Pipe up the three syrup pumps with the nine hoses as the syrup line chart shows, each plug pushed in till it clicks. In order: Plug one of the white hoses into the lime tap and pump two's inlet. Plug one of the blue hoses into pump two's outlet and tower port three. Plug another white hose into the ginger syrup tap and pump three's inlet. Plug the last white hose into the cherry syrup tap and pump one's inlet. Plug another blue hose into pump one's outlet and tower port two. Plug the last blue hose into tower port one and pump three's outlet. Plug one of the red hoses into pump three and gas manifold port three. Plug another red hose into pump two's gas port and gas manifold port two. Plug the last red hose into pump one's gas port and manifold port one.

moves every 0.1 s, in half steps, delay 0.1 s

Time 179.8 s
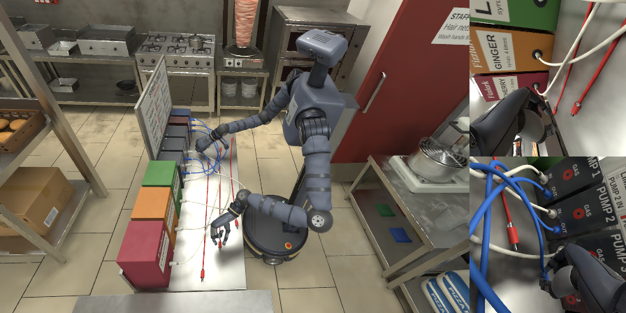C544 R460745512468589533419493441005t515533624i515561626m506543574r490540566l478539560e563701551 L497732355503568427600500504009t515470625i515436625m506457574r490460566l479461560e588676353

Rt502522492i504478491m500500497r500500497l501500497
Rt504531486i506471485
Rt504531487m500500497r500500497l501500497
Rm500500497r500500497l501500497
Rt503523491i504479491m500500497r500500497
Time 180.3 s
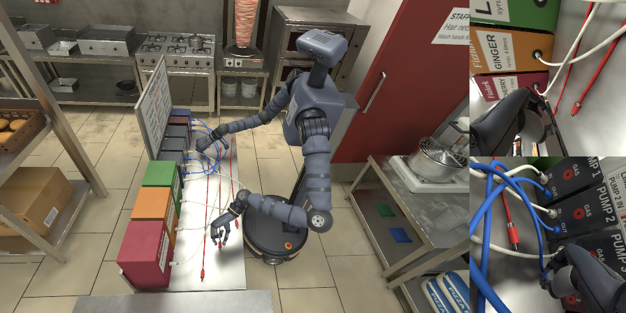C544 R460745512468589533419493441002t515534624i516558625m506544571r490540563l479539557e563701551 L497732355503568427600500504009t515470625i515436625m506457574r490460566l479461560e588676353

Rt502515495i503487495m500500497r500500497l500500498
Rt501514495i502487495m500500497r500500497l500500498
Rm500500497l500500498
R500498503504494499500t502515495m500500497r500501498l500501498
R500496503509488498500
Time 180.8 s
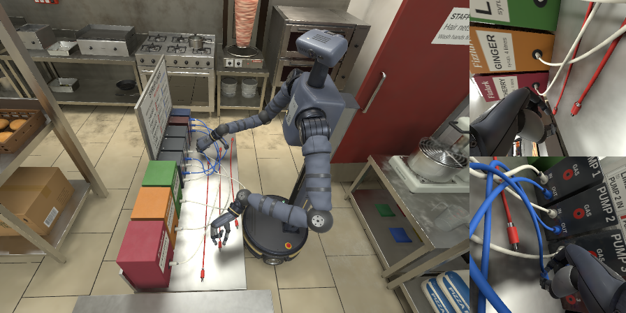C544 R460745512468589533420493441003t514534624i516559625m506544566r491540558l479539553e563701551 L497732355503568427600500504009t515470625i515436625m506457574r490460566l479461560e588676353

R498492504511480498500m500500497r499501499l500501499
R497492505516474500500
R498490504518472500500m500501498r499501499l500501499
R500490506519470497500
R498490507519470497500
